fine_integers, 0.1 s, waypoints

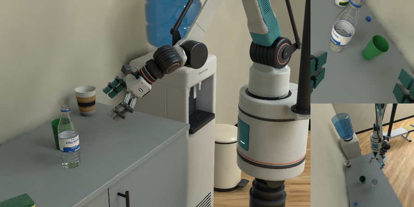R 706 219 178, 76 -18 -63, 1 -96 28, 120. Camera 825 1665 745, -17 -91 -36, -98 20 -3
70603,21931,17792,26166,1817,12037,11985

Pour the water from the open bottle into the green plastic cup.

71252,26456,16739,27165,-1260,11916,11988
